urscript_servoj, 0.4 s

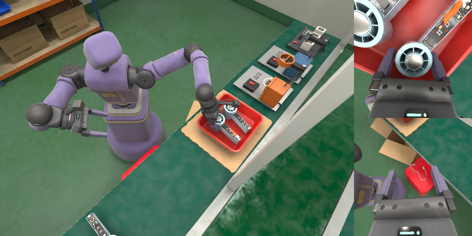R joints 111 13 -37 76 -71 92 -24, 414 54 196, -12 84 -53, 99 14 0, 68. L joints 46 121 -26 104 -87 80 75, 316 475 45, 13 42 -90, 96 -29 0, 68. Torso joints 64. Camera 753 273 778, -53 4 -85, 3 100 2
servoj([1.9390, 0.2305, -0.6407, 1.3349, -1.2350, 1.5991, -0.4149]) # right
rq_move(1) # right
servoj([0.7962, 2.1178, -0.4486, 1.8184, -1.5266, 1.3971, 1.3107]) # left
rq_move(1) # left
set_torso([0.064])

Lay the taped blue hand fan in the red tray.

servoj([0.7436, 2.1559, -0.3038, 1.7145, -1.4516, 1.4937, 1.2264]) # left
